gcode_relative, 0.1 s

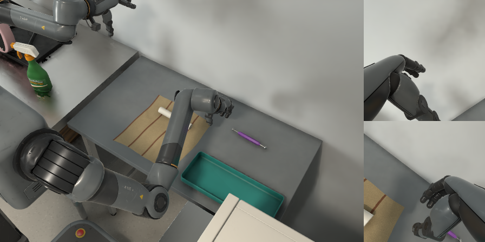R 646 -275 84, -1 0 -100, 100 2 -1, 43, tips 17 17 123, 26 77 124, 6 76 124, -15 77 121. L 597 96 379, 44 -1 -90, -90 0 -44, 96, tips 17 13 122, 29 -106 123, 6 -107 125, -18 -107 121. Base. Camera -105 -698 1131, 50 38 -78, 60 -80 0

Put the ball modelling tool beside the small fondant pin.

T1 G91 G1 X8.1 Y-25.5 Z-1.4 A0.3 B-0.3 C-0.3 S43.5
